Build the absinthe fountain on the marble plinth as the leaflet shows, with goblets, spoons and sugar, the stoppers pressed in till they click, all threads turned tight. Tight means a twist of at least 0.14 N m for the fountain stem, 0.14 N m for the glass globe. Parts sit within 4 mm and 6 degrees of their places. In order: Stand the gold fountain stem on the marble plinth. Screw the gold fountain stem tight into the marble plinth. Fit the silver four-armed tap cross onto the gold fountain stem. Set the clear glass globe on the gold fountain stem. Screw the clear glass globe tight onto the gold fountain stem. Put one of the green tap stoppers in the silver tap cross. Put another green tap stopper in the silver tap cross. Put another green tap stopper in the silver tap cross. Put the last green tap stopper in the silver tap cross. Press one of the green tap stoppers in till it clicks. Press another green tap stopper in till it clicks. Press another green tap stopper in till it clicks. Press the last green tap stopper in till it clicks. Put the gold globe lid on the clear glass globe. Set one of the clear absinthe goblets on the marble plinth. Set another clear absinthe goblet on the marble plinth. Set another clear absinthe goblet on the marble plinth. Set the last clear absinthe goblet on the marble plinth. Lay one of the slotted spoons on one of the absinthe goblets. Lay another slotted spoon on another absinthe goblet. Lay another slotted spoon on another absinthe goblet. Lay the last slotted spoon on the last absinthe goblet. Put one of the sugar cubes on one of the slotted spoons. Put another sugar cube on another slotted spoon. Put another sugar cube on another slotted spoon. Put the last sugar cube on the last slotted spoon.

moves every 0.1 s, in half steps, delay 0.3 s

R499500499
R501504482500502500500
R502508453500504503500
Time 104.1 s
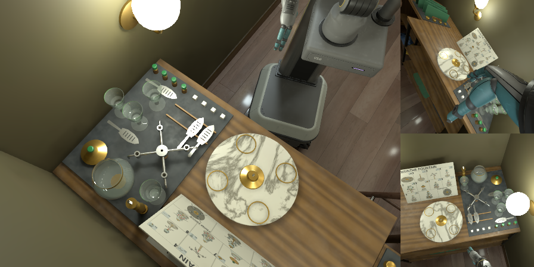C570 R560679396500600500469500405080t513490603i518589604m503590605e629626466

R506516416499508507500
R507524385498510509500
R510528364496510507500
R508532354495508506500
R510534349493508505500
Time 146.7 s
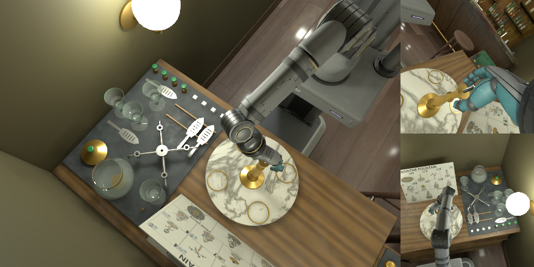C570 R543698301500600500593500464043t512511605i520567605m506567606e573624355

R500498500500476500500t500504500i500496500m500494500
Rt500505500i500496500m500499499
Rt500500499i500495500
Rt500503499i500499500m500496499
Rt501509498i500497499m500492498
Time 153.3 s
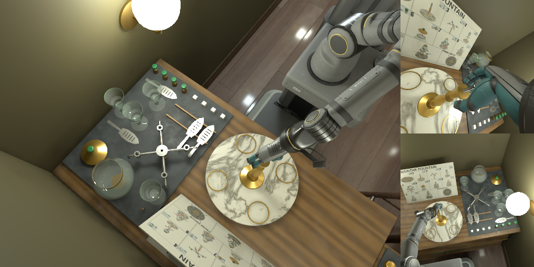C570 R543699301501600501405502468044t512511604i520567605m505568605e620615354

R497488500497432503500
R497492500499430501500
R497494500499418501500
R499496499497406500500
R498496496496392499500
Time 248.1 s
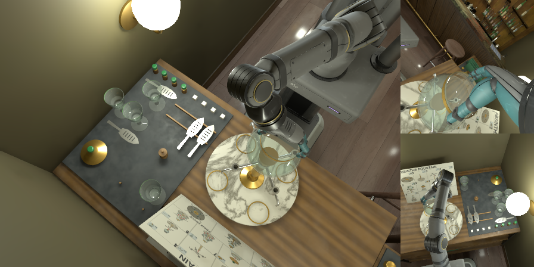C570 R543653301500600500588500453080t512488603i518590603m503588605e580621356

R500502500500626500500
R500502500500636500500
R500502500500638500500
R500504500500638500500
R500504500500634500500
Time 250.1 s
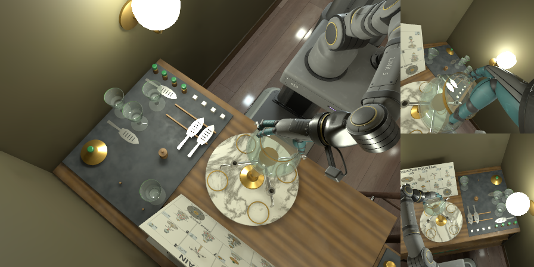C570 R542653301500600499416501555080t508489602i518588604m504588605e604615357

hold
hold
Rt512511504m498494501
R496504499500508500500t505504502i498498501m499498500
Rt499500500i500501500m500501500
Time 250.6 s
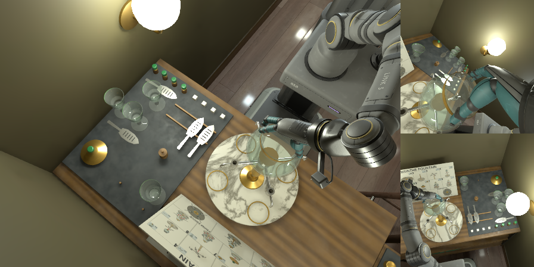C570 R542653301500600500427500569080t507488602i519590604m504588605e602618352

R497504497500506500500t500499500i500502499m501502500
Rt501499500i500502499m501502500
Rt502498499i500502498m500502499
R499500501500500500500t502496497i500504497m500505497
Rt504495497i499506497m500507496
Rt504497499i499505498
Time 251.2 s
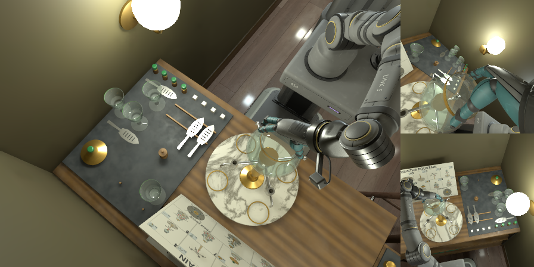C570 R542653301500600499429500570080t505486601i519591603m504590605e602619351

Rt504499500i499502499m499503498
Rt503500500
hold
hold
Rt501500500
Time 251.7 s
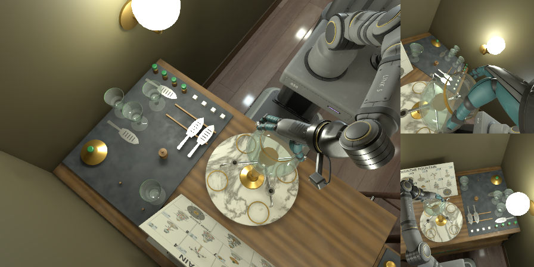C570 R542653301500600499429500570080t510482599i518597600m504597601e602619351

hold
R496500502
hold
hold
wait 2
R499482501
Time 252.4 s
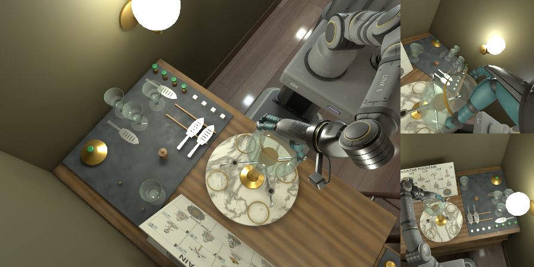C570 R542653301500600499429500570080t513482599i518597600m503597601e602619351

R499466501
R499456501
R499458501
R499470501
hold
hold
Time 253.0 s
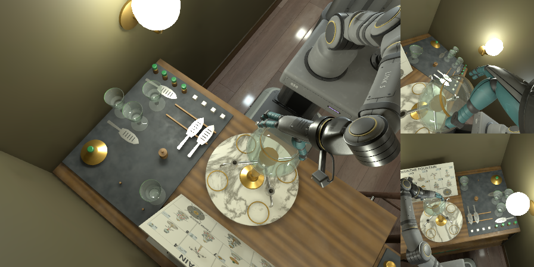C570 R542648301500600499429500571080t513482599i518597600m503597601e601619351

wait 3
Ri500499500
Rt500503502i501497502m501498502
Rt500505503i501494503m502495503
Rt500507504i502493504m502493504
Ri501495503
hold
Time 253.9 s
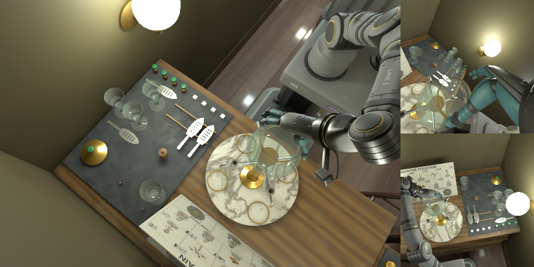C570 R542646301500600499429500570080t513482599i518596600m503597601e600620350

hold
hold
R493494523501490499500t500503501i500497501m500496500
R487488550500480497500t500508501i500492501m500491500
R477488579498466496500t500511501i500489501m500487500
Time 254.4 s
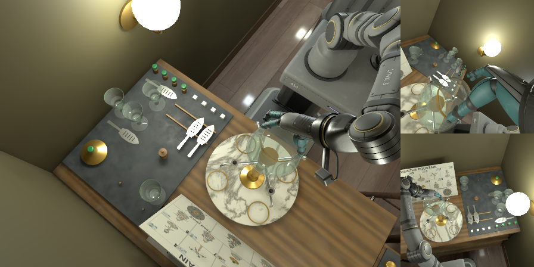C570 R542646301500600499429500570080t513489603i520589604m505590605e600620350

R466496597498458493500t500513500i500488500m500487500
R457512601500452492500t500512500i500489500m500487500
R451528599504450490500t500512500i500489500m500488500
R446544592505450488500t500504500i500499500m500498500
R442556588508450488500t500508500i500497500m500497500
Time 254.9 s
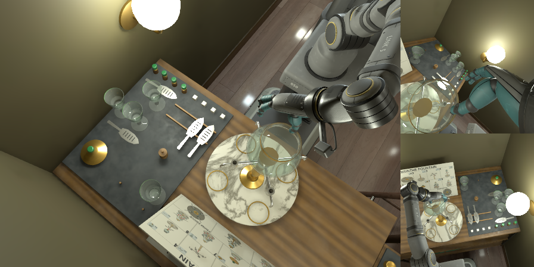C570 R538644313503600499418503557060t513502604i520576605m505575605e603611363

R436566582511450488500t500503500i500496500m500498500
R433574580512450489500t500503500i500498500
R431582576515452489500i500499500
R431590573518452492500t500502500i500498500
R433596571519452493500t500507499i500496499m500497499
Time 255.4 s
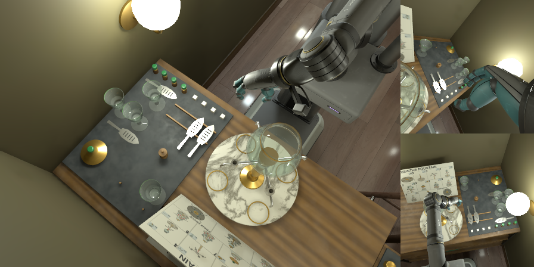C570 R528654331510599506403508525042t513513605i520567606m505567605e600605384

R431600570520452496500t500499500i500499500m500499500
R433604571521452500500t500498500
R434608570523454502500
R437610570523454505500
R437612570523454507500
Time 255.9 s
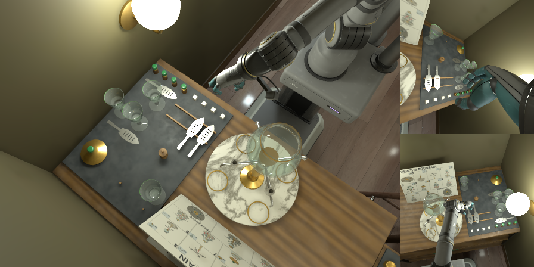C570 R514673347511597522401513493037t513515604i520565605m505565605e598605384

R441612571520454510500
R443612572520454513500
R447612573518452516500
R448610575516452518500
R451610575512452519500
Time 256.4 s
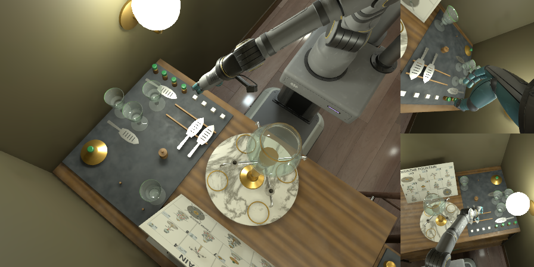C570 R502695361497592538408512464040t513513604i520566606m505565605e593608374

R454608574509454519500
R458606573505454521500
R462598568502454521500
R470582557498460517500
R479564543496470513500
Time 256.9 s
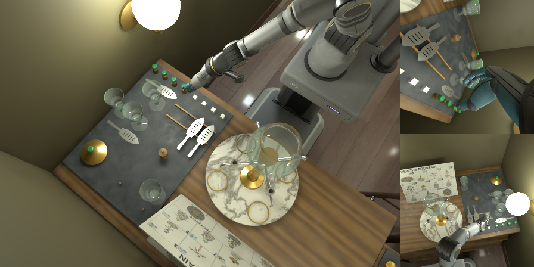C570 R491717377473586544423508437040t513513604i520566606m505565605e577614372

R490540526498480509500
R495522514
hold
hold
hold
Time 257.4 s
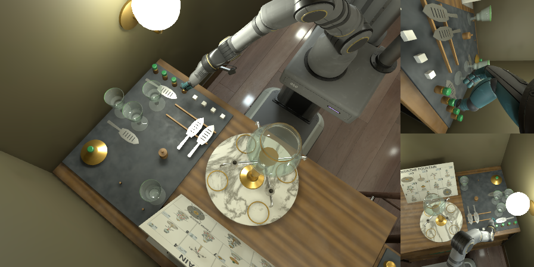C570 R485731387455582535438500421040t513513604i520566606m505565605e560624378

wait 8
R494518497
R487536496
R483546498
R482544499
R485540502
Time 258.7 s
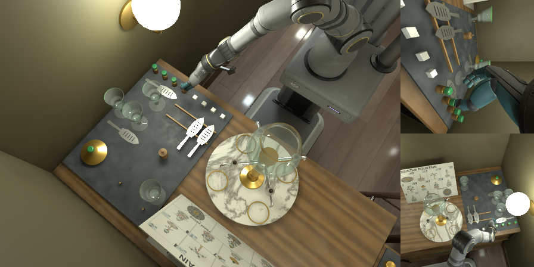C570 R485732387454582535439500421040t513513604i520566606m505565605e559626378

R487536505
R489534506
R489530506
R490522505
hold
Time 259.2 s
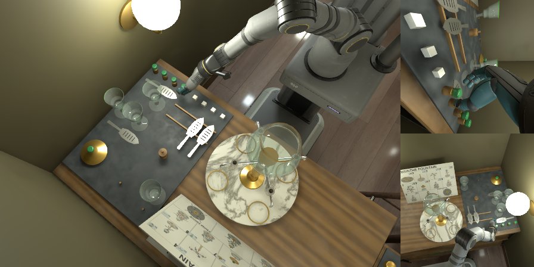C570 R481741387454582535439500421040t513513604i520566606m505565605e553633376

hold
R500500500t500503500i500497500m500498500
Rt500505500i500494500m500495500
hold
Rt500504500i500494500m500495500
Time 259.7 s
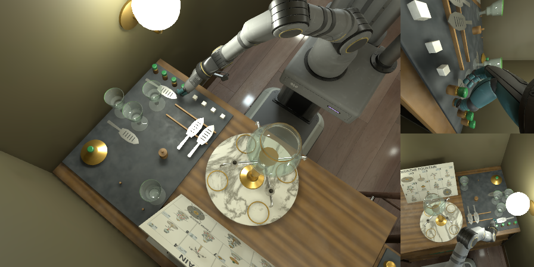C570 R480745388454582535439500421040t513513604i520566606m505565605e551637376

Rt500504500i500494500m500496500
Rt500504500i500494500m500496500
Rt500504500i500494500m500496500
Rt500504500i500494500m500496500
Rt500504500i500494500m500496500
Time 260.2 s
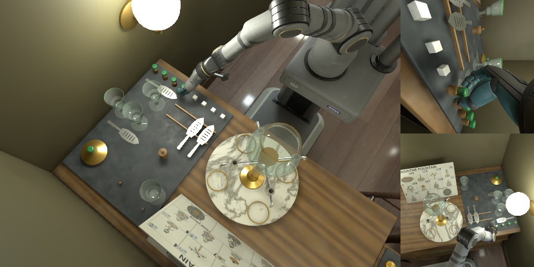C570 R480745388454582535439500421027t513519604i520558606m505559605e551637376

Rt500499500i500498499m500495500
Rt500499500i500499499m500496500
Rm500495500
Rm500495500
Rm500495500
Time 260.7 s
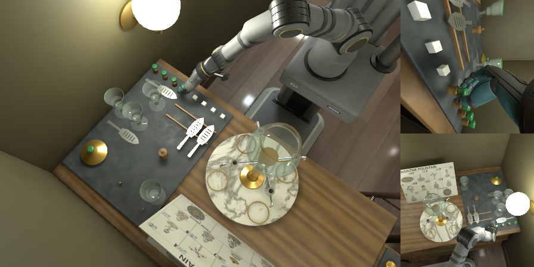C570 R480745388454582535439500421018t513522605i520552606m505553605e551637376

Rt501508498i499497499m500499499
Rt501515496i499494498m500497497
Rt502519494i499492497m500494496
Rt501517495
Rt501511498i499494499m500495498
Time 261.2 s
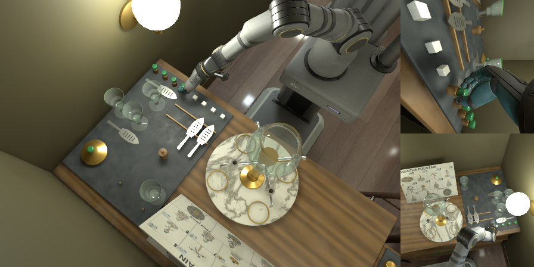C570 R480745388454582535439500421016t513522604i520551605m505549606e551637376

hold
Ri498494498
R500500500t501511497
hold
R500494500
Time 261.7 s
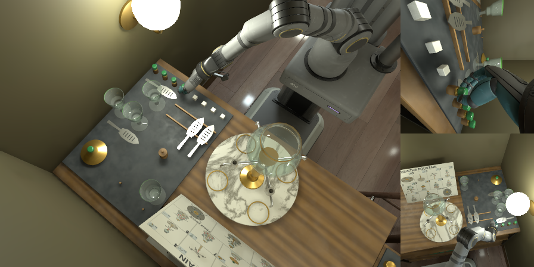C570 R480745388454582535439500421014t513523605i520551606m506549605e551637376

R500480500
R500468500
R500458500
R500456500
R500454500
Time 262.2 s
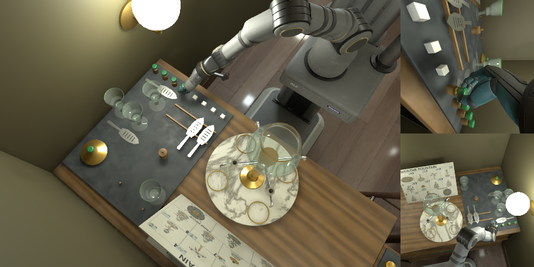C570 R480743388454582535439500421014t513523604i520551605m506549605e551636377

R499462499
R499476499
hold
R500496500
hold
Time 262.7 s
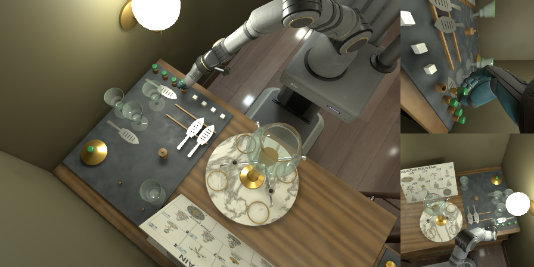C570 R480735388454582535439500421014t513523604i520551605m506549605e555630378

hold
R502496486500490500500
R504494469500480500500
R509490449501468499500
R512486436503460500500
R514482429503454500500
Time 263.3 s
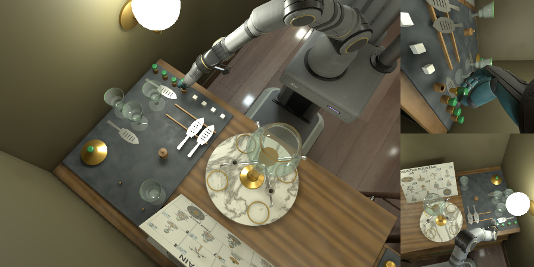C570 R480734388454582534440500420014t513523604i520551605m506549605e556629379

R515478427503450500500
R518476430501450499500
R519472431501450499500
R522470434501450499500
R524468435500450500500
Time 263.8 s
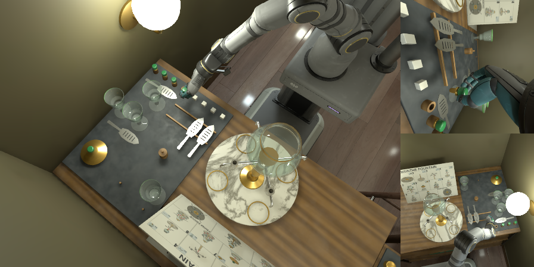C570 R482731375446581522463501407014t513523604i520551605m506549605e558627379

R524466438499450499500
R527462441500450497500
R528460445500450497500
R530456446501450499500
R532454450500450497500
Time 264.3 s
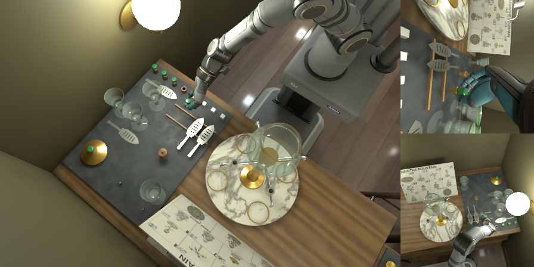C570 R486725361442582503498502400014t513523604i520551605m506549605e560624380

R533452452500450497500
R537450453500450497500
R540448456500450497500
R543446458500450497500
R545444460501450496500
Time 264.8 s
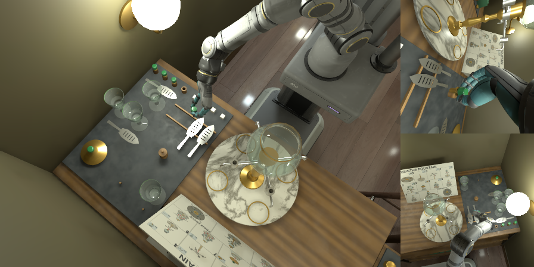C570 R492717350446582484532502405014t513523604i520551605m506549605e563621379

R548444462501450496500t501512497i500494498m499494497
R552442463500450497500i500493498
R556442465501450499500t501513496i499493498m499493497
R562442467501450499500
R566440468500450497500t501512497i499494498m500495498
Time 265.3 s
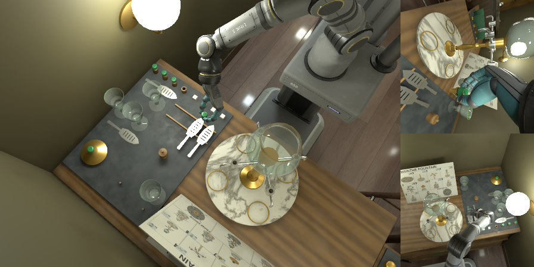C570 R501706341456584467562502422014t513523604i520551605m506549605e567619378

R571440470500450497500i499494498
R577442472500450497500t501513496i499493497m500494497
R582442472501450499500t501515496m499493497
R589444473501450499500t501516495i498492497
R592448476500452497500
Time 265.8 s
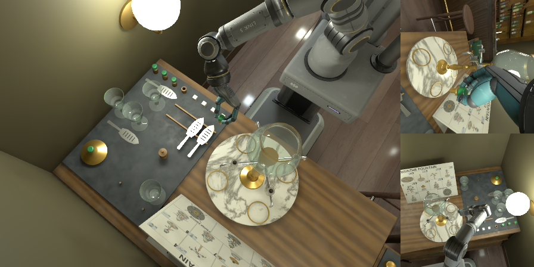C570 R513695334469584455583501445014t513523604i521551605m505549605e572615377

R584456482499460499500m500493497
R569468487499470499500
R546480491500480500500
R524490495
hold
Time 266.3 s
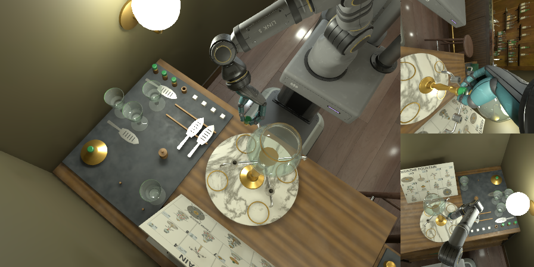C570 R531684328487584448597501476013t512524604i520551605m504549605e580611378

hold
R501498499
hold
hold
hold
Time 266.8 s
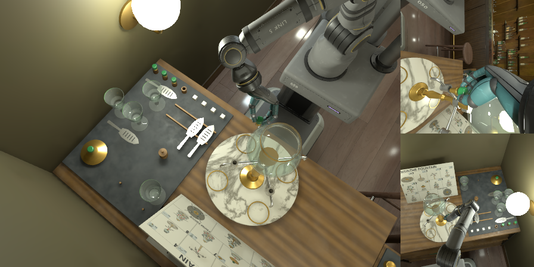C570 R538681327493584447599501487013t512524604i520551605m505549605e582610379

hold
R499502499
R500504497
R500508494
R501512493501500499500
R501512493
R503510494
R504508493
R505508491
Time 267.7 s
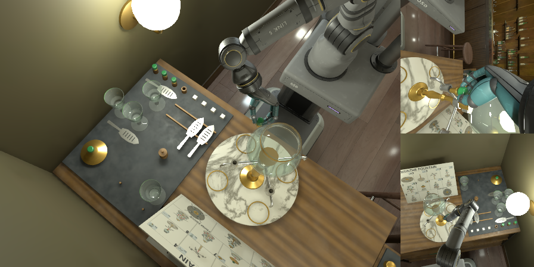C570 R539682326493584447599500487013t512524604i520551605m505549605e582610378

R505508488
R504510490
R503510494
R500510497
hold
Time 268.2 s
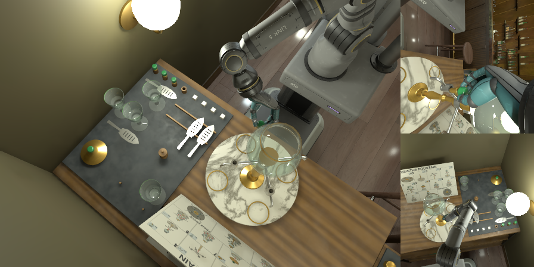C570 R540684324493585447599500487013t512524604i520551605m505549605e582610378

hold
hold
R499494501
R497486503
R497484503
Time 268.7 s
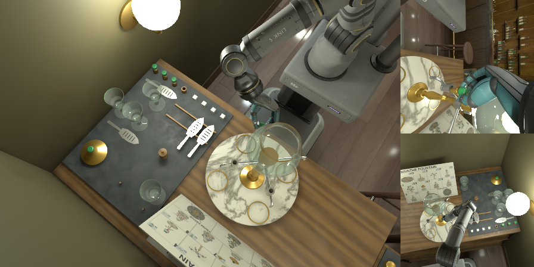C570 R540685324493585447599500487013t512524604i520551605m505549605e581611377

hold
hold
R497496500
Rt502514496i498491497
hold
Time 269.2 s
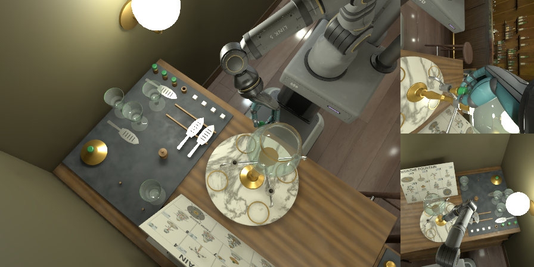C570 R540683324493585447599500487013t512524604i520551605m505549605e582610378

R500500500
hold
hold
R499500501499500499500
R497500503
R495502506497500494500
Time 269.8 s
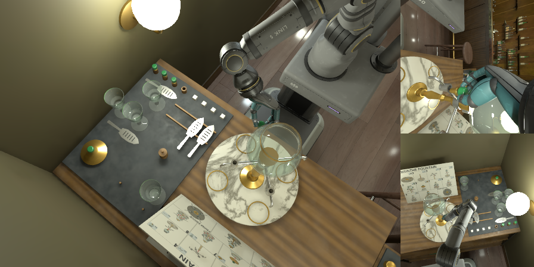C570 R540683324493585447599500487013t512524604i520551605m505549605e582610378

R493502507495500493500
R493504507
hold
R500504500499500499500
R503506494
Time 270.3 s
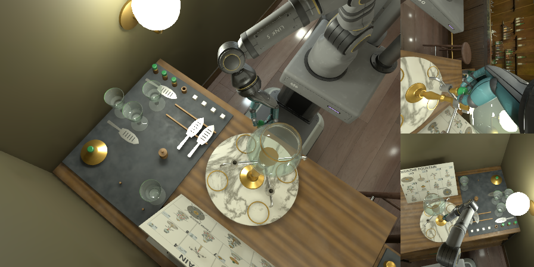C570 R539683325495584446599497487013t512524604i520551605m505549605e581611377

R507508490
R508510488
R504510493
R500510497
hold
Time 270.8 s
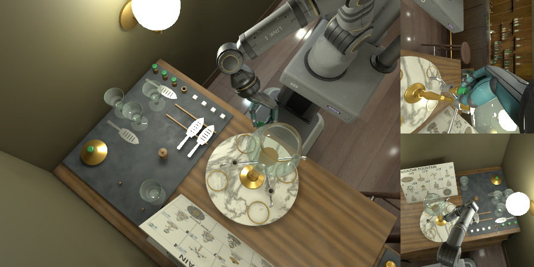C570 R539684324496583445599496487013t512524604i520551605m505549605e580611377

hold
hold
R497496500
R497488503
R497486503
hold
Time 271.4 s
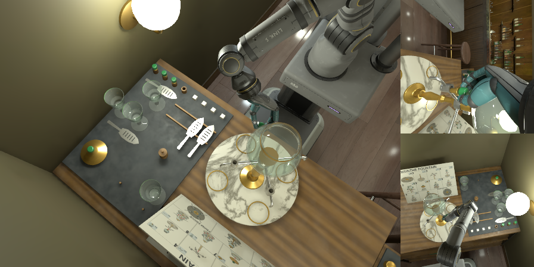C570 R540685324496583445599496487013t511524604i520551605m504549605e580611377

hold
hold
R499498499
hold
hold
hold
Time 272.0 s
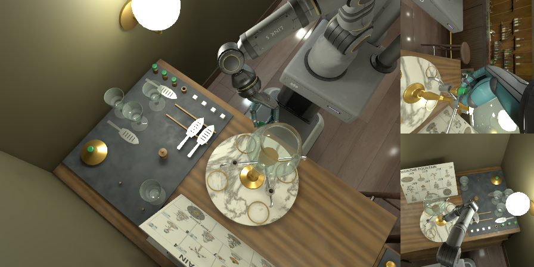C570 R540683324496583445599496487013t512524604i520551605m505549605e581611377

hold
R497500503499500499500
R496500504
R495500509500500497500
hold
R499504501
R501506496
R504508490
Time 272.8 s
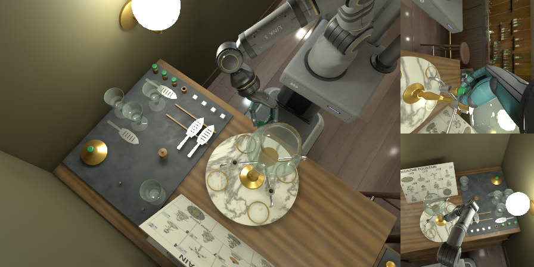C570 R539683325497583444599495487013t512524604i520551605m505549605e580611377

R505508488
R504510493
R503510497
R500508500
hold
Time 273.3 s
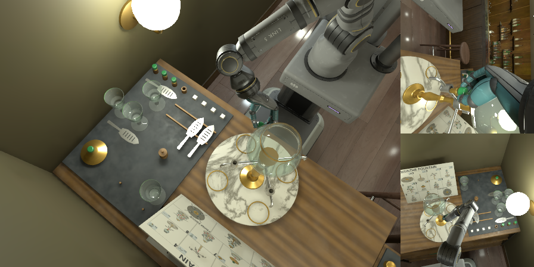C570 R540685324497583445599495487013t512524604i520551605m505549605e580611377

hold
R497496500
R497488503
R497486503
R499488501
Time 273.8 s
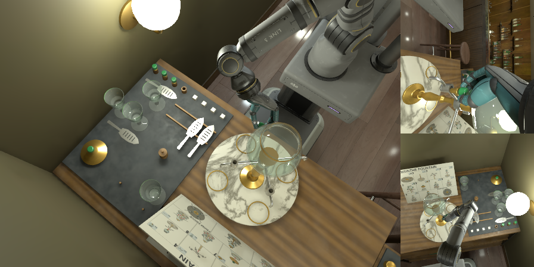C570 R540685324497583444599495487013t511524604i520550605m504549605e580611377

hold
hold
hold
hold
hold
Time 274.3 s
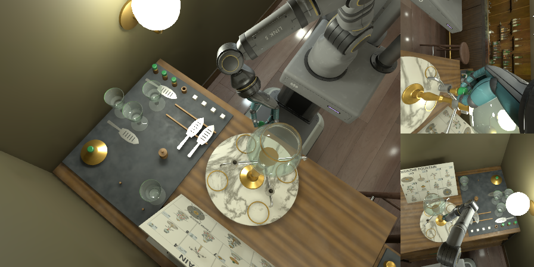C570 R540683324497583445599495487013t512524604i520551605m505549605e580611377

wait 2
R497500503
R496500504
R495502506
R495502506
R499504501
R501506496
R505508491
R507508490
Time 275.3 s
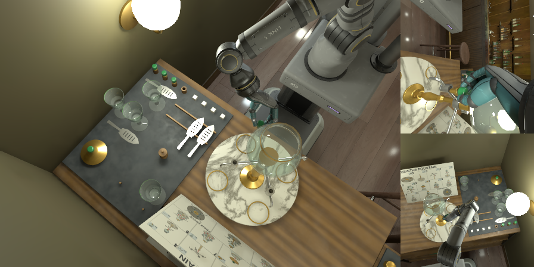C570 R539683325497583445599495487013t512524604i520551605m505549605e580611377

R505510491
R501510496
hold
hold
Ri498491497m500492496
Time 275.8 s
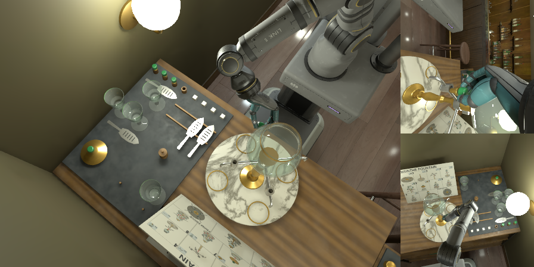C570 R540685324497583445599495487013t512524604i520551605m504549605e580611377

hold
hold
R499496501
R497488503
R497488503
